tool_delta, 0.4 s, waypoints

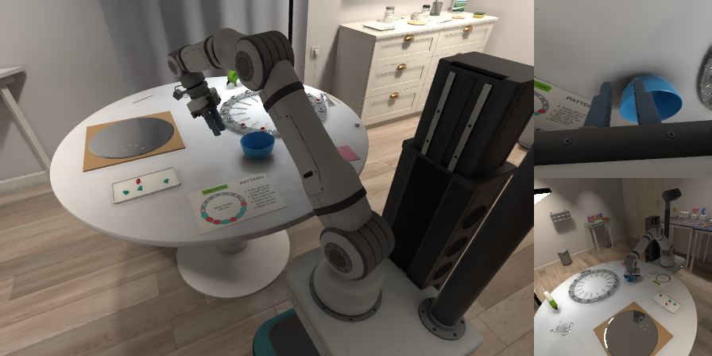R -165 460 843, 36 92 -11, 33 -1 94, 24. Base. Camera 557, -1 62 79, 100 2 0

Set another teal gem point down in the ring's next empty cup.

R570352478516498535500 B500500500
